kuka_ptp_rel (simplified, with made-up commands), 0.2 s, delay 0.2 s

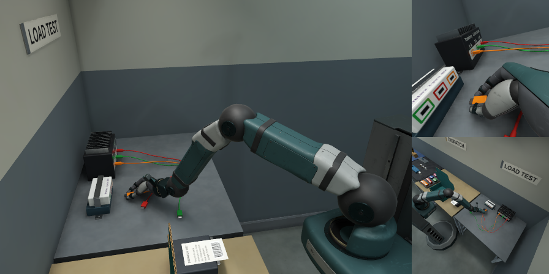R joints 56 66 82 -33 69, 508 -608 15, 81 -21 -54, -25 -97 0, 5, tips 13 33 125, 16 61 126, 6 44 68. Torso joints 663. Base. Camera 580 384 705, -32 -84 -43, -93 36 0

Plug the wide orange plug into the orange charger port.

GRIP(0.0)
SET_thumb({thumb_x -0.8, thumb_y 1.6, thumb_z -1.4})
SET_index({index_x 0.5, index_y -2.2, index_z -0.4})
